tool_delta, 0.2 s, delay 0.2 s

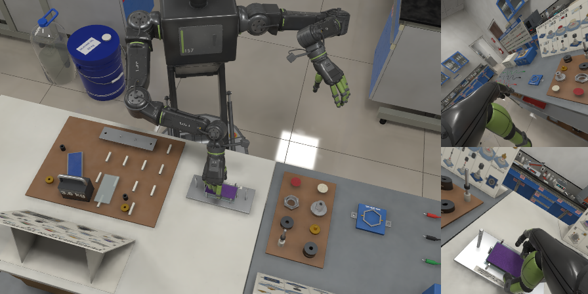R 32 1448 799, 18 98 -3, -24 1 -97, 41, tips 15 8 117, 15 85 118, 6 43 74, -10 41 65, -21 40 59. L 400 1241 1054, 16 97 -20, -59 26 77, 96, tips 15 12 123, 21 -106 124, 4 -106 125, -13 -107 122, -28 -104 102. Base. Camera 1510, 1 83 56, 100 -2 0

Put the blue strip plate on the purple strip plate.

R445501456504498470501t500500500i500500500m500500500r500499501l500499501 L500500500 B500500500
